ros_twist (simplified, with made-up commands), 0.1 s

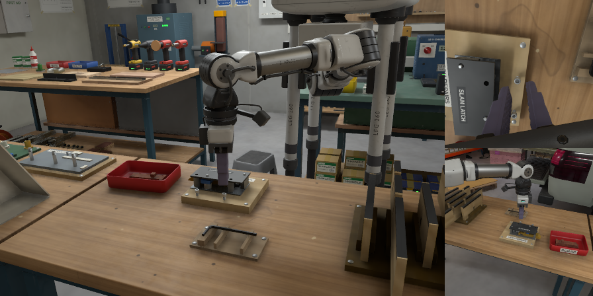R 850 -43 75, 1 0 -100, 89 45 1, 20. Base. Camera 1494 338 404, -81 -48 -33, -50 87 -4

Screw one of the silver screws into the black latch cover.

twist: {linear: {x: -0.003, y: -0.009, z: -0.073}, angular: {x: 0.00, y: 0.00, z: 0.00}}
gripper: {position: 0.020}
cmd_vel: {linear: {x: 0.000, y: 0.000}, angular: {z: 0.00}}
